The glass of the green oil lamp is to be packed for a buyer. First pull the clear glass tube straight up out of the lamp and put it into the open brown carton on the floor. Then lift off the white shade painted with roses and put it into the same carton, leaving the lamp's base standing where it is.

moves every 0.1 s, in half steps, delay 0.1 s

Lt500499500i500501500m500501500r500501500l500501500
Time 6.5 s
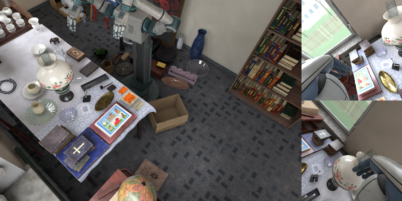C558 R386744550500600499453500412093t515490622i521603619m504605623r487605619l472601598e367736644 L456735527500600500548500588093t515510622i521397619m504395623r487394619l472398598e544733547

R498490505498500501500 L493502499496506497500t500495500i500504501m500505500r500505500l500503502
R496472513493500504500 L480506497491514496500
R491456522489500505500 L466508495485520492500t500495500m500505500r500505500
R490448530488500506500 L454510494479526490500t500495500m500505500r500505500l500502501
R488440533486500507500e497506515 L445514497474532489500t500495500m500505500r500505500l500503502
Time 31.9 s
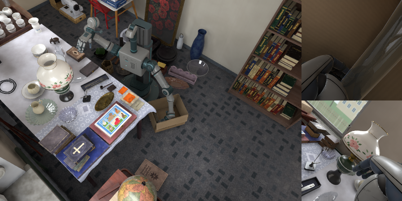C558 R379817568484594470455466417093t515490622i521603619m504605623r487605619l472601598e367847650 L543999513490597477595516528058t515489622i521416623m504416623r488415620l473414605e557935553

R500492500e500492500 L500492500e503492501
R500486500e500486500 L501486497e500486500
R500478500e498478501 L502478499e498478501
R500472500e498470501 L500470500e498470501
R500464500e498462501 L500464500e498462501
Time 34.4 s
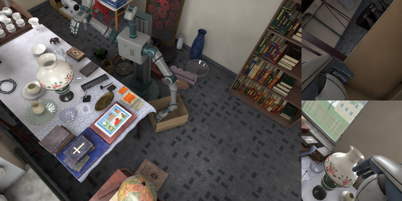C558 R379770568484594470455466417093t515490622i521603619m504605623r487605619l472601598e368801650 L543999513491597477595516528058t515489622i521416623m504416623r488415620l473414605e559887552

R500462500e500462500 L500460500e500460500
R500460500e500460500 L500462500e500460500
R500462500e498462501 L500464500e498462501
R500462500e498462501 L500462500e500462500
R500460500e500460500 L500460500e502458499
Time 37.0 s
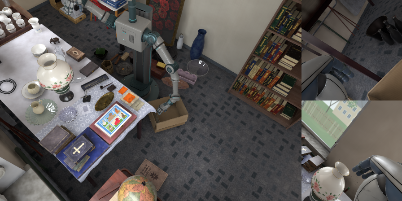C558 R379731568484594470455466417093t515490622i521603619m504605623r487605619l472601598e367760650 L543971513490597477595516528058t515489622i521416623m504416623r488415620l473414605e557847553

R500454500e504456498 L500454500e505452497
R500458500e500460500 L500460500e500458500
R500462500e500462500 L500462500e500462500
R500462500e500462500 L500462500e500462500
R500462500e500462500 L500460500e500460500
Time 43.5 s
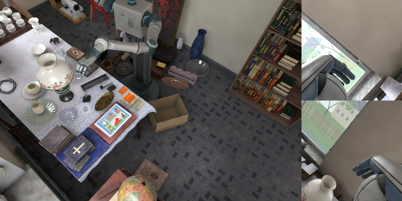C558 R379691568484594470455466417093t515490622i521603619m504605623r487605619l472601598e367722650 L403760458478588457565546560046t515483622i521422623m504422623r488422620l472420607e504760522

L402488575504512500500e424480523
L402496577507512501500e427484529
L404500581509512500500e428486535
L406506584509512500500e428490539
L411512584509512500500e430494543
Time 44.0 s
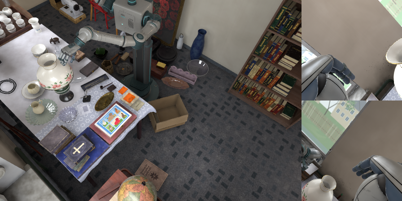C558 R379691568484594470455466417093t515490622i521603619m504605623r487605619l472601598e367722650 L373757481474590466573541555046t515483622i521422623m504422623r488422620l472420607e483755529

L415518584510512502500e437496544
L426522579510510502500e443498543
L436522571510508502500e448500543
L449520558507506501500e461504538
L462516544505504502500
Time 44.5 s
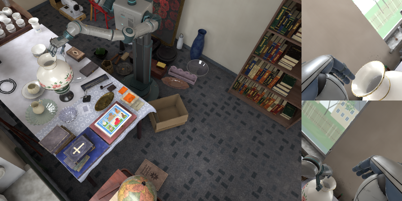C558 R379691568484594470455466417093t515490622i521603619m504605623r487605619l472601598e367722650 L351762504471593478578537551046t515483622i521422623m504422623r488422620l472420607e466754542

L481508523503502501500
L495502507
hold
hold
L495518496t500499500l500501500
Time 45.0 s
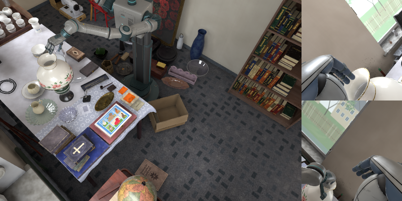C558 R379691568484594470455466417093t515490622i521603619m504605623r487605619l472601598e367722650 L346764510470593480579536550046t515483622i521422623m504422623r488422620l472420607e462754546

L487536493t500494500i500503500m500501500
L485544492500502500500t500500501i500501500m500499500
L487544493t500493499i500504500m500502500r500506500l500505501
L489542492501500502500t500497500i500504500m500504500r500505500
L489538492i500504500r500505500
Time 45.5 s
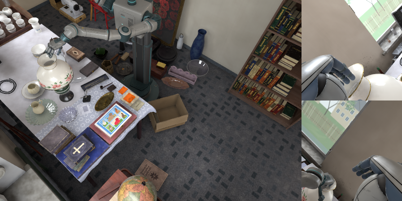C558 R379691568484594470455466417093t515490622i521603619m504605623r487605619l472601598e367722650 L343773509470593481579536550043t515480622i521424623m504422623r488423620l472422607e460757547

L493524495t500501500i500501500m500502500
Lt501486496i500507499m500503499
Lt499500500i500501500m500502500
Lt500492499i500504500m500503500r500504500l500504500
Lt499502502m500503501r500506500
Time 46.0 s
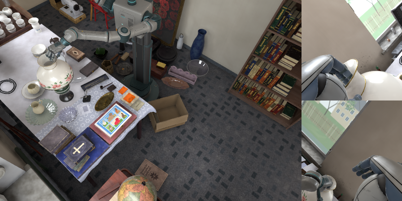C558 R379691568484594470455466417093t515490622i521603619m504605623r487605619l472601598e367722650 L341779508469593481579536550026t516470620i521431622m504427622r488428620l472426608e459759548

Lt500499501m500504500r500506500l500504500
Lt500499501i500503500m500504500r500506500l500504500
Lt500497500i500503500m500505500r500506500l500505500
Lt500497500i500503500m500504500r500506500l500505500
Lt500497500i500503500m500504500r500506500l500505500
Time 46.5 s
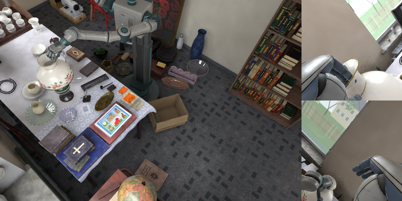C558 R379691568484594470455466417093t515490622i521603619m504605623r487605619l472601598e367722650 L341778508469593481579536550022t515470622i521434623m504433623r488436620l472433608e459759548

Lt500497500i500503500m500505500r500506500l500505500
Lt500496500i500503500r500506499l500505500
Li500504499m500505500r500506499l500505500
Lt500496500i500499500m500505500l500506499
Lt500496500m500505500r500503500l500506499
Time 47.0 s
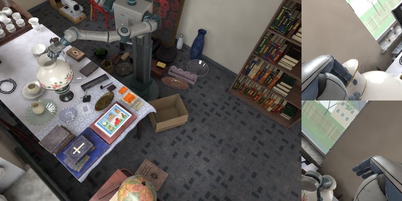C558 R379691568484594470455466417093t515490622i521603619m504605623r487605619l472601598e367722650 L341778507469593481579536550012t515465622i521437623m504439623r488446619l472440608e459759548

Lm500505500l501500500
Lt500501500m500505500l501498500
Lt500498499m500503500r500498500
L500500500t501484493i500508498m500503498r500496500l500501500
Lt503471486i500516496m500506496r500497500l500499500
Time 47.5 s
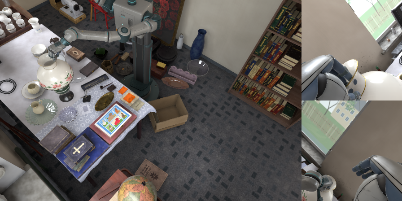C558 R379691568484594470455466417093t515490622i521603619m504605623r487605619l472601598e367722650 L341778508469593481579536550008t515464622i521436623m504447623r488448619l473441608e459759548

Lt503477490i500512497m500505497
Lt502478490i499512497l500502500
Lt503475487i499515495m501507496
Lt502477488i499514496
Lt503476487i500514496l500504499
Lt503472484i500516495m501508496
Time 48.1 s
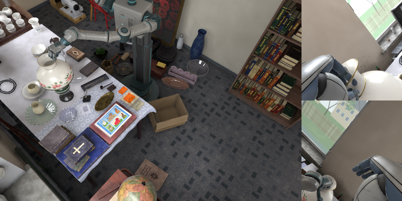C558 R379691568484594470455466417093t515490622i521603619m504605623r487605619l472601598e367722650 L341779508470593481579536550002t516460621i520438622m504447622r488445619l473441608e459759548

L501494502t504468480i500519493m501509495
L506476504l500501500
L513454507l500499500e509492491
L524446512t503469481l500501500e520490478
L538446512498502501500
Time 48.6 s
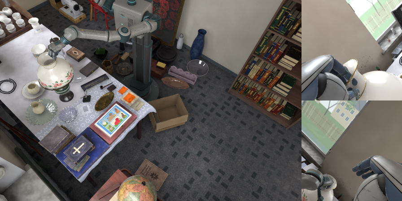C558 R379692568484594470455466417093t515490622i521603619m504605623r487605619l472601598e367722650 L342774508470593481579536550002t517459621i521438622m504447622r488445619l473441608e460758547

L557444498500504500500
L574448478i499519494l500505499
L592458451e572504443
L604466431500498500500e582510444
L604476422501496497500i499520493l500501500e576510456
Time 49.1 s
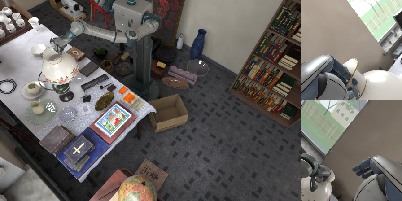C558 R379691568484594470455466417093t515490622i521603619m504605623r487605619l472601598e367722650 L359761504469593482580535549002t517459621i521438623m504447622r488445619l473442608e475756534

L605478419501494497500e578510464
L604480422500492500500e578506469
L608482422500492500500t502469482l499504499e576504472
L609484424499492498500e575504479
L608484426499492498500e571506486
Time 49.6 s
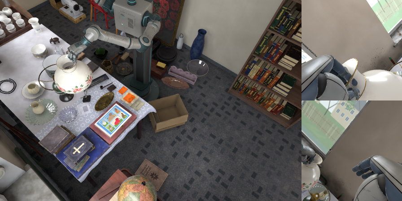C558 R379692568484594470455466417093t515490622i521603619m504605623r487605619l472601598e367722650 L388756482472594481577534554002t517459621i521438622m504447622r488445619l473441608e496759524

L609484433500492500500l500501500e569508489
L613488435500492500500l500499500e571510493
L613490440499494498500e568506497
L616492441499494498500l499502500e572496501
L619496443500494500500e577492505
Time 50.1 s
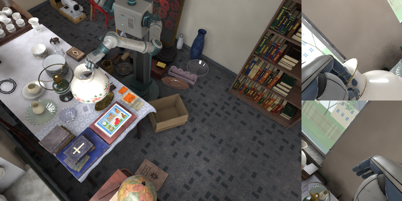C558 R379691568484594470455466417093t515490622i521603619m504605623r487605619l472601598e367722650 L418754463474594480573533559002t517459621i521439622m504447622r488445619l474441608e515761521

L620500449500494500500e575502511
L622502453t502469482m501509496l500504499e566508511
L622506457499496498500e570504518
L624514461e572502522
L624516465500496500500t501469482l500501500e566506524
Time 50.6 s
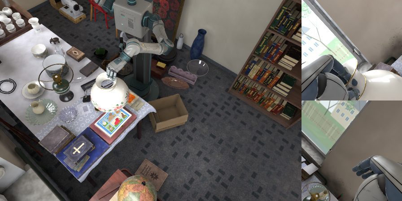C558 R379691568484594470455466417093t515490622i521603619m504605623r487605619l472601598e367722650 L451755449476595479571532563002t517459621i521439622m505447622r488445619l473442607e536761524

L622522471e560514525
L624528474
L622534480m499509495l500504499
L623540486500498500500
L622546491
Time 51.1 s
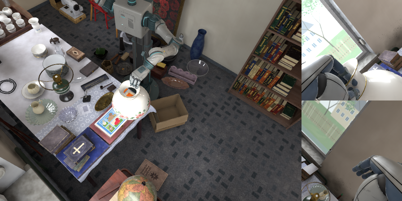C558 R379691568484594470455466417093t515490622i521603619m504605623r487605619l472601598e367722650 L485763440477595479570531564002t516459621i521439622m505447622r488445619l474441608e553764531

L620552497502500499500l499501500
L615558501
L611562506500502500500
L607566512
L604572518i500518494l500503499
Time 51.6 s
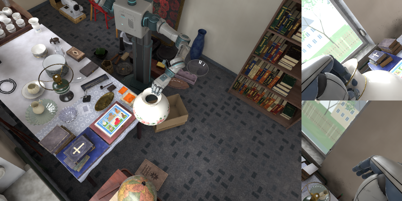C558 R379691568484594470455466417093t515490622i521603619m504605623r487605619l472601598e367722650 L518779439477595480570530565002t516459621i520439622m504447622r488445619l473441608e567766542

L599578526499502498500
L594580530
L588586536500502500500t501470482l499500500
L584588540
L576590547
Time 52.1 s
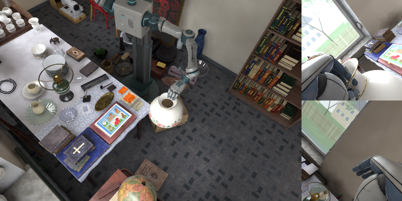C558 R379691568484594470455466417093t515490622i521603619m504605623r487605619l472601598e367722650 L542799445478596481571529564002t516459621i521439622m504447622r488445619l474441607e576765554

L569592552500502500500
L563596557e512490523
L556596561
L550596567502500499500
L544594572
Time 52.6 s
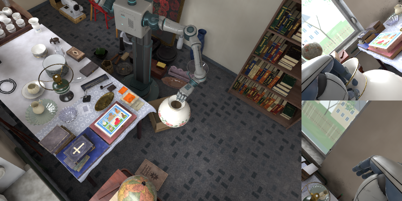C558 R379691568484594470455466417093t515490622i521603619m504605623r487605619l472601598e367722650 L564828461478596482572529563002t516459621i522439622m504447622r488445619l474440608e581763563

L535594577500500500500
L530596581500498500500
L523594585
L517590590499496498500e505502511
L512586593499494498500e506500515
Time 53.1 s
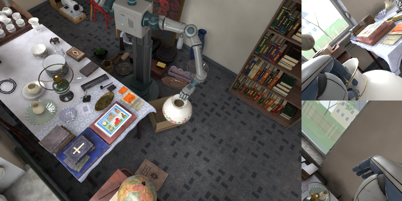C558 R379691568484594470455466417093t515490622i521603619m504605623r487605619l472601598e367722650 L574855482479596483572527564002t516459621i522439622m504447622r488445619l474440608e583764568

L507584597499494498500l498503500
L499580599499492498500
L495576604499490498500
L491572608499488498500t501470483l499505499
Re498500501 L488566612499486498500e506516520
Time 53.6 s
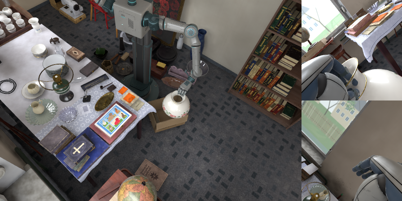C558 R379691568484594470455466417093t515490622i521603619m504605623r487605619l472601598e367722650 L575879509482597482567526569002t516460621i522439622m504447622r488445619l473440608e584767572

L483560616501484497500e506520529
L483552616500480496500l499502500
L483542612498480496500
L485532602498482496500
L486522586501484497500t500470482m501508496l499505499
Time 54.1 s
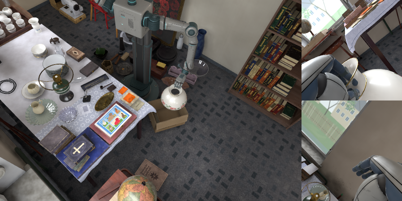C558 R379691568484594470455466417093t515490622i521603619m504605623r487605619l472601598e367722650 L572895540488597479555525580002t516460621i522439622m504447622r488445619l473440608e587772584

L489512562501486497500e501508545
L495506534499492498500e499504525
L499500512
Ll499502500
hold
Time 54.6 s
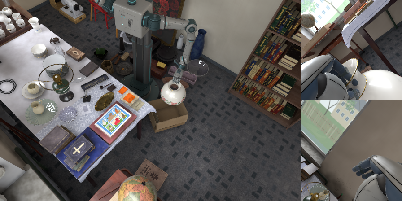C558 R379691568484594470455466417093t515490622i521603619m504605623r487605619l472601598e367722650 L570899554492597478547524585002t516460621i521439622m504447622r488445619l473442608e587775595

hold
R498506501 L500502500l499505499
R498516501e501514502 L500512500e500514500
R498526501e502526499 L500522500e500524500
R500534500e502536499 L499530498e501532502
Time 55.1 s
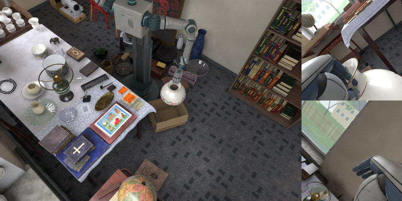C558 R379693568484594470455466417093t515490622i521603619m504605623r487605619l472601598e367723650 L570901554492597478548523585002t516460621i521439622m504447622r488445619l473442608e587776595

R500542500e500540500 L500540500l499502500e499540503
R498550501e497546504 L499548503e499550503
R498550501e497546504 L499546503e499548503
R498546501e498544501 L500542500t500470483l499506499e499544503
R500542500e500542500 L500540500e499542503
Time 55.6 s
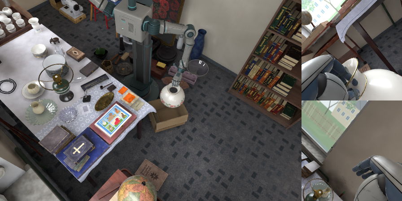C558 R379704568484594470455466417093t515490622i521603619m504605623r487605619l472601598e366735651 L570912554492597478548523585002t516460621i521439622m504447622r488445619l473441608e587788595

R500542500e500540500 L500540500e501540502
R501538502e500538500 L500536500l499503499e501538502
R499536503e502536499 L500534500e501534502
R498538501e502540499 L500536500e501538502
R498542501e499542498 L500540500l499501500e501540502
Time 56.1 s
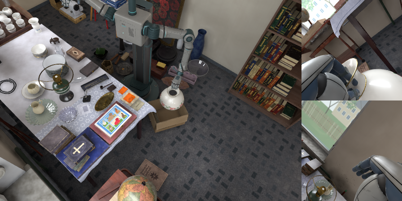C558 R379716568484594470455466417093t515490622i521603619m504605623r487605619l472601598e366746651 L570924554492597478548523585002t516460621i521439622m504447622r488445619l473442607e587800595

R500540500e499540498 L500536500e501538502
R500542500e500540500 L499538503e501538502
R498538501e502540499 L499536503t499470483l499505499e501536502
R498540501e500542500 L500538500e501540502
R500542500e500542500 L500538500e501540502
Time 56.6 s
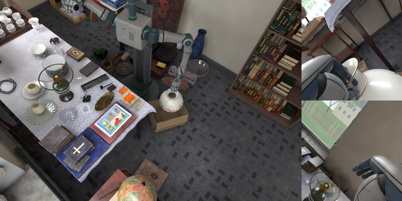C558 R379728568484594470455466417093t515490622i521603619m504605623r487605619l472601598e366757651 L570935554492597478548523585002t516460621i521439622m504447622r488445619l473441608e587811595

R500542500e500540500 L500538500e501540502
R499540503e500540500 L500538500l499502500e501538502
R499540503e500540500 L500538500e501540502
R498540501e500540500 L500536500e501538502
R500538500e502538499 L500534500l499505499e501536502
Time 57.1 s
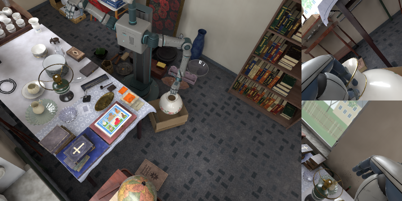C558 R379739568484594470455466417093t515490622i521603619m504605623r487605619l472601598e366769651 L570947554492597478548523585002t516460621i521439622m504447622r488445619l473441608e587822595

R500530500e504534495 L500528500e501530502
R500520500e504526495 L498518501e501520502
R498512501e502514499 L498508501
Lm501507496l499502500
hold
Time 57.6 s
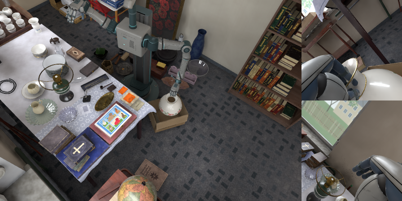C558 R379746568484594470455466417093t515490622i521603619m504605623r487605619l472601598e367776650 L570954554492597478548523585002t516460621i521439622m504447622r488445619l473442608e587829595

hold
L502500499l499506499
L507512501498500496500
L511524503500498496500
L506532504500498496500m500506497l499502500
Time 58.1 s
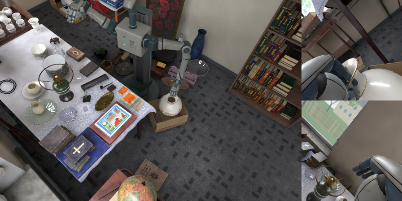C558 R379746568484594470455466417093t515490622i521603619m504605623r487605619l472601598e367776650 L570954554492597478548523585002t516460621i521439622m505447622r488445619l473443608e587830595

L501536502
L500538500
L500538500
L500536500500500500500l499504499
L500534500
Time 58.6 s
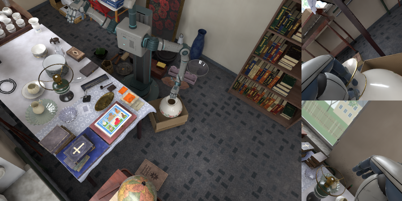C558 R379746568484594470455466417093t515490622i521603619m504605623r487605619l472601598e367776650 L571966554495597478548522585002t516460621i521439622m505447622r488445619l473442608e585841597

L500520500
Ll500503499
hold
Ll499502500
L500498500
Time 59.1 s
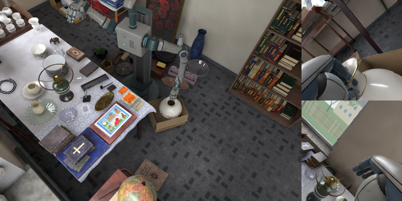C558 R379746568484594470455466417093t515490622i521603619m504605623r487605619l472601598e367776650 L571970554494598479548521585002t516460621i521439622m505447622r488445619l474442607e583846597

R500506500e500508500 L500506500e500506496
R500520500e500520500 L500518500l500505499e503518496
R498534501e500534500 L500530500e502532499
R498544501e498544501 L501542502e499542503
R498554501e496548505 L501552502e496552505
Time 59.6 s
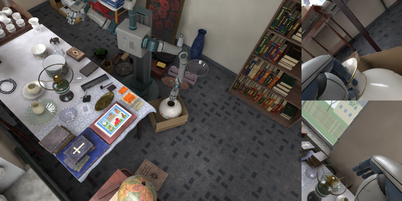C558 R379751568484594470455466417093t515490622i521603619m504605623r487605619l472601598e367781650 L571975554495598478548522585002t516460621i522439622m505447622r488445619l474442608e583850596

R500550500e497546504 L500546500e497548504
R501540502e500540500 L497536499e501538502
R501538502e501540497 L500536500e503536501
R500542500e500542500 L500538500e501540502
R500544500e500542500 L500540500e500542500
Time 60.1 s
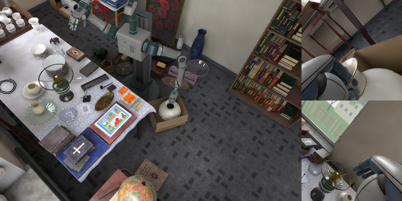C558 R379763568484594470455466417093t515490622i521603619m504605623r487605619l472601598e366793651 L571988554495598479548521585002t516460621i522439622m505447622r488445619l474442608e583863597

R498542501e500542500 L500540500e500542500
R498540501e502540499 L500538500e501538502
R498542501e500542500 L501538502e501540502
R500538500e501540497 L500536500e501536502
R500528500e506532495 L500526500e504526500
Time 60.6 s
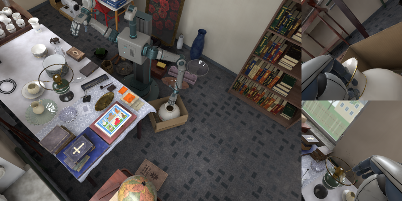C558 R379775568484594470455466417093t515490622i521603619m504605623r487605619l472601598e366805651 L571999554495598479548521585002t516460621i522439622m505447622r488445619l474442608e583875597

R500514500e504518495 L500510500l498503499e504514500
Le502504504
hold
Ll499501500
hold
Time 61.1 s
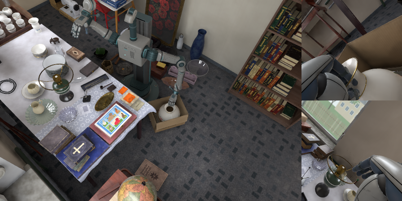C558 R379779568484594470455466417093t515490622i521603619m504605623r487605619l472601598e367809650 L571999554495598478548521585002t516460621i522439622m505447622r488445619l473442607e583878597

L500500500
L503516501
L505538502500500500500t499471484l499505499
L511552503502500499500
L513556503502502499500
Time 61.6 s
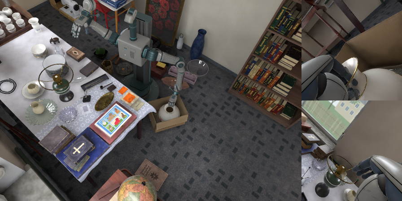C558 R379779568484594470455466417093t515490622i521603619m504605623r487605619l472601598e367809650 L572999554494598479548521585002t516460621i522439622m505446622r488445619l474440608e581883597

L512548510
L513538516t499471483l499502500
L514528522
L515524524
L510516520502500499500l499505499
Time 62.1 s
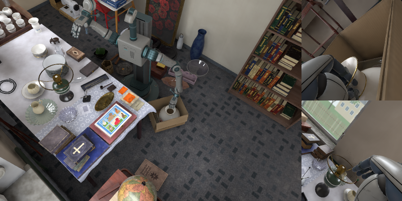C558 R379779568484594470455466417093t515490622i521603619m504605623r487605619l472601598e367809650 L576999558494598480548520585002t516460621i522439622m505446622r488445619l474441608e573897597

hold
hold
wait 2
Ll499502500
L500500500
L500504500
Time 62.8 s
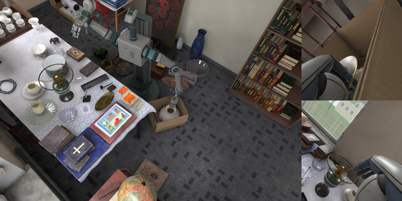C558 R379779568484594470455466417093t515490622i521603619m504605623r487605619l472601598e367809650 L577999560495598481548520585002t516460621i522440622m505446622r488445619l473443608e571899598

L500508500500498500500l499505499
L500510500
L500510500
L501498502
hold
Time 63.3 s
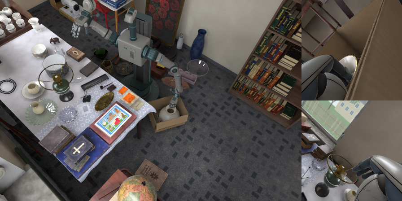C558 R379779568484594470455466417093t515490622i521603619m504605623r487605619l472601598e367809650 L577999560495598480548520586002t516460621i522440622m505447622r488445619l473443607e569902598

hold
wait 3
L500500500t500475487i499513496m500505498l499502500
Lt499490496i499505499m500502499l500501500
Lt500501500i500499500m500499500r500499500l500499500
Lt500503500i501497500m500497500r500497500l499496501
